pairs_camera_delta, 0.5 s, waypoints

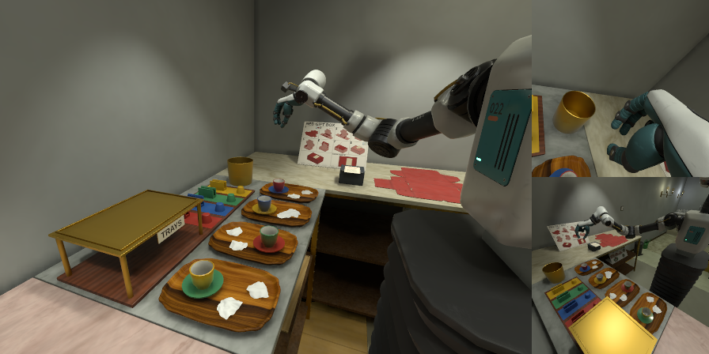R 60 -224 1024, -21 82 53, -50 -56 66, 20, tips 15 30 124, 24 64 125, 6 64 125, -10 41 66, -21 39 59. Base. Camera 445, 2 -95 -32

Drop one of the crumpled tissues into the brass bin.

position x=+49 y=+179 z=+46 rotation rx=-14.0 ry=+16.5 rz=-2.1 grip=+1 thumb thumb_x=+0 thumb_y=+0 thumb_z=+0 index index_x=+0 index_y=-1 index_z=+0 middle middle_x=+0 middle_y=+0 middle_z=+0 ring ring_x=+0 ring_y=+0 ring_z=+0 little little_x=+0 little_y=+0 little_z=+0
